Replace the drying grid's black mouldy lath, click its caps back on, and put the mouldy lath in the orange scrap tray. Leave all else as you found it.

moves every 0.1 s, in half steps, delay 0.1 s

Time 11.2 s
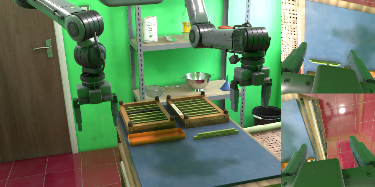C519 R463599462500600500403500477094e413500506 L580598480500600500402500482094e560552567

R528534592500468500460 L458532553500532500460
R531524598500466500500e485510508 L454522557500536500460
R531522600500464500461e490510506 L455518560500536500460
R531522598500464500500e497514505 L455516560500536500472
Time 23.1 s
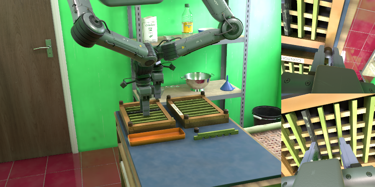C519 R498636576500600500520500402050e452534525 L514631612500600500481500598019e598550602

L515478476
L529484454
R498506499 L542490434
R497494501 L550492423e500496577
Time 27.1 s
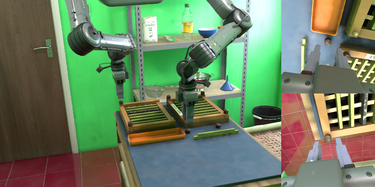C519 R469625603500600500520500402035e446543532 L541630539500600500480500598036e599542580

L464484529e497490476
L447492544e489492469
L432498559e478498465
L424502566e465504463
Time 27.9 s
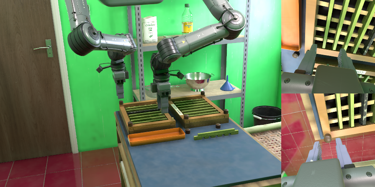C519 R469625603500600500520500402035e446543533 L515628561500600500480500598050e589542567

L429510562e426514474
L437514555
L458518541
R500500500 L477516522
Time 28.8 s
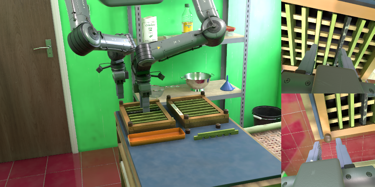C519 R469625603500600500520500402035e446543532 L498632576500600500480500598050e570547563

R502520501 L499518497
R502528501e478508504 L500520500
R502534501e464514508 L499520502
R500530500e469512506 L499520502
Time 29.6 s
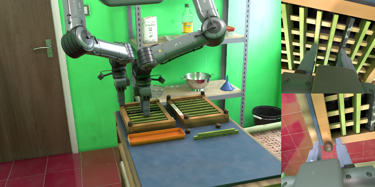C519 R470634603500600500520500402035e439546534 L498636576500600500480500598050e570547564

R498498499500500500465
hold
hold
hold
hold
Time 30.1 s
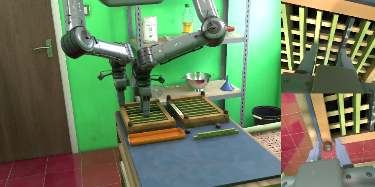C519 R470634603500600500520500402025e439546534 L498636576500600500480500598050e570548564

hold
hold
hold
R498490499e489504503
R498478499e477508508
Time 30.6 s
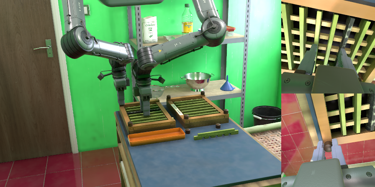C519 R470634603500600500520500402019e439546534 L498636576500600500480500598050e570548564

R496468498e470512514
R496464491e475508509
R488462467e476490485
R483464439e468466458
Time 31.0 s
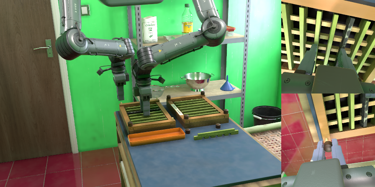C519 R469627602500600500520500402019e434547536 L498636576500600500480500598050e570547564

R479480416e448446441
R478496405e433434439
R483504400e433432446
R490506400e441436457
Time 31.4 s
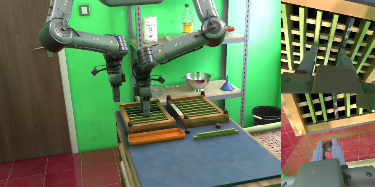C519 R465623583500600500520500402019e423537525 L498636576500600500480500598050e570548564

R502508399e457444466
R512508397e473452474
R521508400e489460478
R527508403e501468480
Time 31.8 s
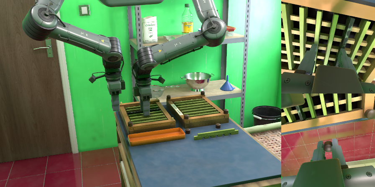C519 R467625560500600500520500402019e414524517 L498636576500600500480500598050e570548564

R532510406e511476483
R538508407e522480484
R541508406e528482486
R540508408e532486487
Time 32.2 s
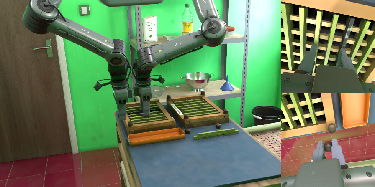C519 R476627539500600500520500402019e416518513 L498636576500600500480500598050e570548564

R540510408e535488489
R539514410
R538524412
R535538417
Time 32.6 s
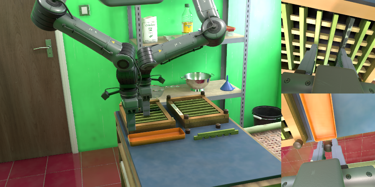C519 R485630519500600500520500402019e424516511 L498636576500600500480500598050e570547564

R527554437
R518564458
R507556479
R499538493498500499516
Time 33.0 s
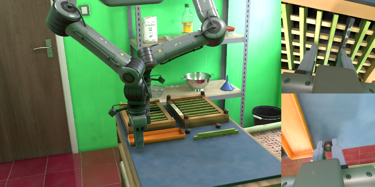C519 R491642506500600501520501402019e435522513 L498636576500600500480500598050e570547564

R496518500
hold
hold
hold
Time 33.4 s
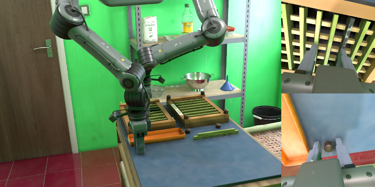C519 R491645506500600500520500402035e437524515 L498636576500600500480500598050e570547564

hold
hold
hold
R496500500
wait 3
R497486501e500486491
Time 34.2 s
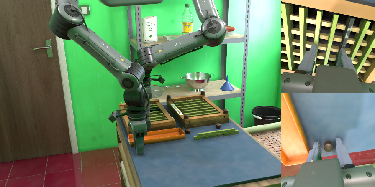C519 R491645506500600500520500402035e436524515 L498636576500600500480500598050e570547564

R496472503e494478486
R496462507e485478485
R492462519
R486458543
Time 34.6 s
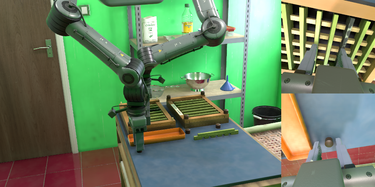C519 R491640507500600500520500402035e435521513 L498636576500600500480500598050e570548564

R481456569
R476456587
R475458593
R476464592e480494499
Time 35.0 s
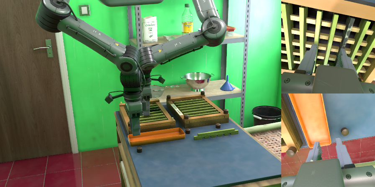C519 R487630520501600499520499402035e426517511 L498636576500600500480500598050e570548564

R478472584
R483488561
R488504539
R492508519
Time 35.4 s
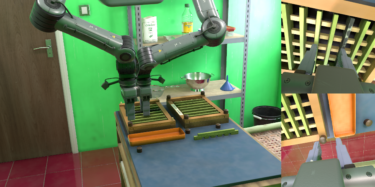C519 R483624537501600499520499402035e423518511 L498636576500600500480500598050e570548564

hold
hold
hold
hold
R498508499
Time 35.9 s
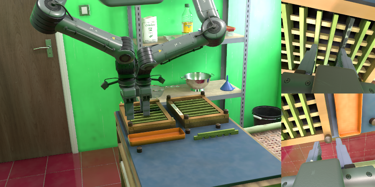C519 R482625540500600500520500402035e422519512 L498636576500600500480500598050e570548564

R498518499
R497528501
R497534501
R496532503
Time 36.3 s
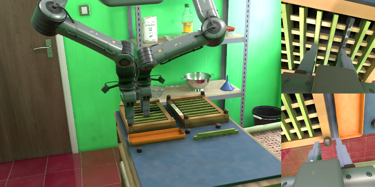C519 R482630539500600500520500402035e423521513 L498636576500600500480500598050e570548564

R499522502
R499512502
hold
hold
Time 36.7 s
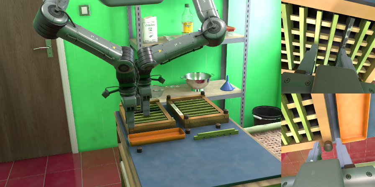C519 R482634540500600500520500402035e424523514 L498636576500600500480500598050e570548564

R497498501500500500465
hold
R498500499
hold
hold
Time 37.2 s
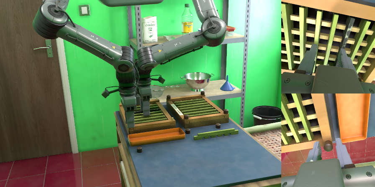C519 R482634540500600500520500402035e423523514 L498636576500600500480500598050e570548564

R497500501
hold
hold
hold
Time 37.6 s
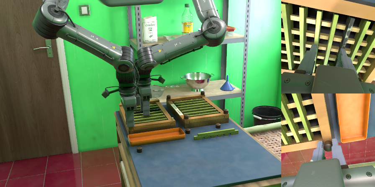C519 R482634540500600500520500402019e423523514 L498636576500600500480500598050e570548564

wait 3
R498490499
R498480499
R500474496
R504478488e508482489
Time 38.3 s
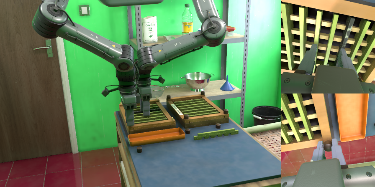C519 R482632540500600500520500402019e423522514 L498636576500600500480500598050e570548564

R514490469
R528502447 L499518502
R538514429 L499508502
R541522420 L500496504
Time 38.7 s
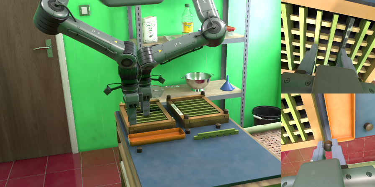C519 R486629533500600500520500402019e426519512 L498636576500600500480500598050e570548564

R544528417 L501482514
R545532420500500500500 L503474529500500500485
R537542434e560512511 L508474554
R526552451 L511476576e495506509
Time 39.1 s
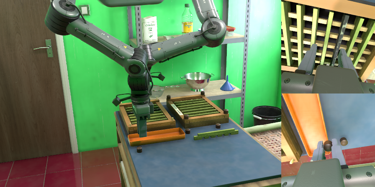C519 R495635515500600500520500402019e436521513 L498633579500600500481500598050e570548565

R514546474 L513480591e481496490
R503534490 L512484592e465492477
R496518498 L511490585e462498486
R500506500 L511498576e475512509
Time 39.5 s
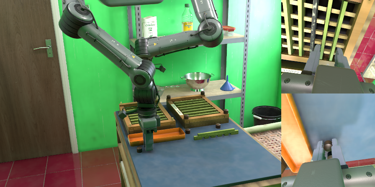C519 R499644508500600500520500402019e445525516 L501628597500600500480500598035e567548564

L509508552
R502502501500500500516 L505514530
L503510511
hold
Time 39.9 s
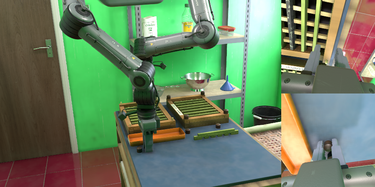C519 R499645508500600500520500402019e445525517 L502629609500600500480500598035e563551567

hold
hold
hold
hold
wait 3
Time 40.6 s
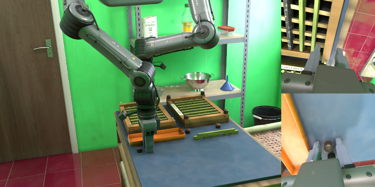C519 R499645508500600500520500402035e445525517 L502629610500600500481500598035e563551567

R501486498
R502472501
R500466504
R495466518
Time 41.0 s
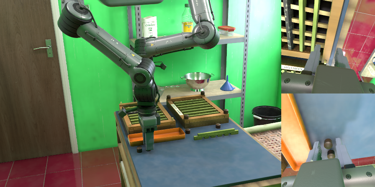C519 R499641508500600500520500402035e444523515 L502629610500600500480500598035e563551567

R491464543
R488464569
R484468589e472494494
R482470597e477498497
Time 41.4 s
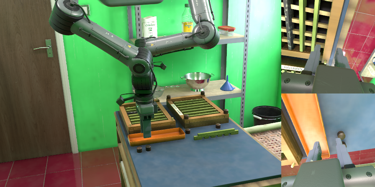C519 R497633519500600500520500402035e438521513 L502630610500600500480500598035e563551567

R481476594e483506502
R484484585e490512506
R489498562e498514508
R495508536
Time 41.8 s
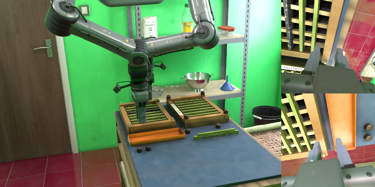C519 R493628539500600500520500402035e434521513 L502630610500600500480500598035e563551567

R496508516
hold
hold
hold
R503508499 L500508500
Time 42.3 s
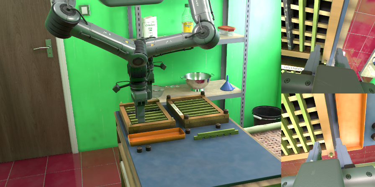C519 R493630542500600500520500402035e434523514 L502630610500600500480500598035e563551567

R503516499 L500518500
R502526501 L502526501
R501532498 L500530500
R500528500 L500528500
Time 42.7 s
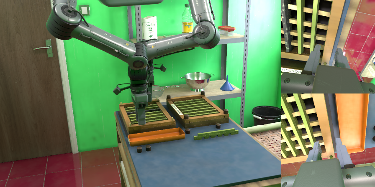C519 R493633542500600500520500402035e434525515 L502633610500600500480500598035e564551567

R500518500 L501520498
R501510498 L501510498
hold
hold
